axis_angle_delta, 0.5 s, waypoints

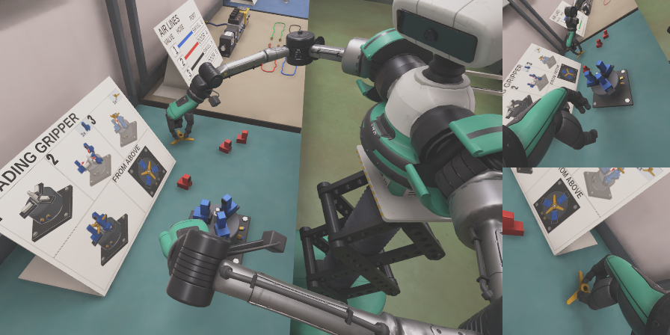R 638 -189 33, 1 1 -100, 92 39 1, 6, tips 15 31 125, 16 61 126, 6 44 68, -10 40 61, -21 39 55. L 510 309 146, 0 1 -100, -34 94 1, 41, tips 15 -19 124, 24 -75 125, 6 -75 125, -10 -40 66, -21 -39 60. Base. Camera 461 548 634, -7 -71 -70, -99 0 10

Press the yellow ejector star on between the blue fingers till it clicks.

right position: -3.3 7.8 6.6; rotation: -0.03 -0.13 -0.99 0.5; gripper: 0.0; thumb: 0.1 0.8 -0.2; index: 0.1 -0.8 -0.2; middle: 0.0 0.0 -0.2; ring: 0.0 0.1 -0.1; little: 0.0 0.0 -0.1
left position: 0.0 -0.1 0.1; rotation: 0.73 -0.37 -0.57 0.2; gripper: 4.1; thumb: -0.1 0.0 0.0; index: 0.0 0.0 0.0; middle: 0.0 0.0 0.0; ring: 0.0 0.0 0.0; little: 0.0 0.0 -0.1
base: 0.0 0.0 0.0
